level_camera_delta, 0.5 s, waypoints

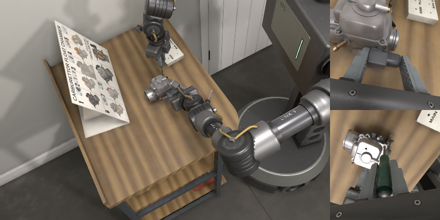R -140 1028 807, -1 100 0, 42 0 91, 18. L -97 1156 741, -40 58 72, 87 0 48, 50. Base. Camera 1989, -10 86 49, 99 12 0

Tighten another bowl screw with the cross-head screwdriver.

R496502496499637499490 L499500500501501500491 B500500500
